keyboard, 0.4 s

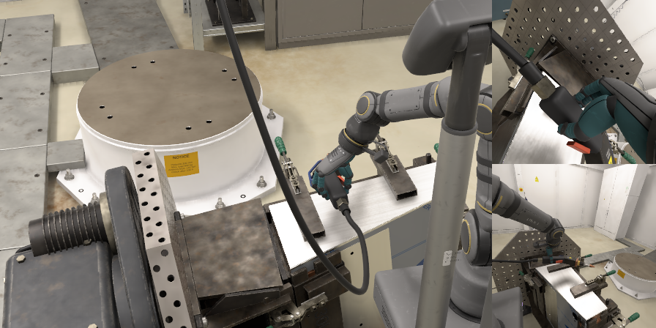R 158 1106 1393, 14 99 4, -99 14 -9, 28, tips 11 17 104, 17 57 105, 4 59 105. Camera 2075, -2 59 81, 100 3 0

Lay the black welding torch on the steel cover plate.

> d6 f7 w2 x15
